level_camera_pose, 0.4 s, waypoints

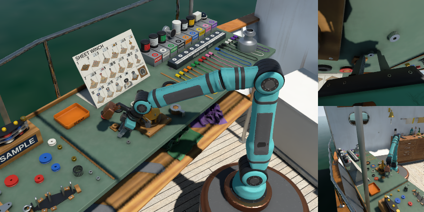R -192 1150 1179, -53 85 2, -3 0 -100, 35. Base. Camera 1168, 0 64 77, 100 0 0
R452788545447585502497500400035 B500500500

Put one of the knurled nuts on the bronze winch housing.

R452788545447585502497500400000
